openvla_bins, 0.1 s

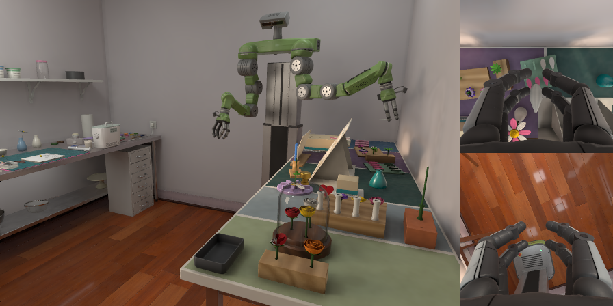R -68 -108 1949, -21 97 -10, -71 -8 70, 31, tips 18 -24 146, 18 23 147, -18 23 147, -18 -23 147. L 844 -185 1573, 26 96 10, -42 21 -88, 16, tips 18 17 146, 18 -15 145, -18 -18 146, -18 18 146. Base. Camera 437, 1 -98 -22

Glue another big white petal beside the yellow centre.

128 128 128 128 128 128 64 128 128 128 128 128 128 128 128 128 128 128 128 116 117 127 127 143 129 33 128 128 128 128 128 128 128 128 128 128 128 128 128 128 128
